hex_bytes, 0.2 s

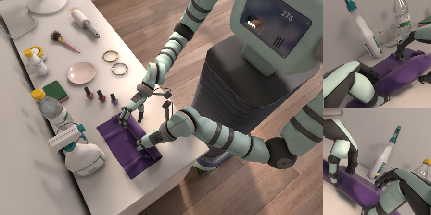R -93 684 306, -14 84 -53, -72 -45 -53, 54, tips 13 6 104, 18 72 105, 3 72 105. L -44 689 239, -25 94 24, 80 6 60, 28, tips 13 -17 105, 18 -57 105, 3 -59 106. Base. Camera 718, 2 88 48, 100 -2 0

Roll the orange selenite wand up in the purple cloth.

7E982A82B80080080056A8008008008008008008008008007FA7CA8114B78026E4D42800800800800800800800800800800800800
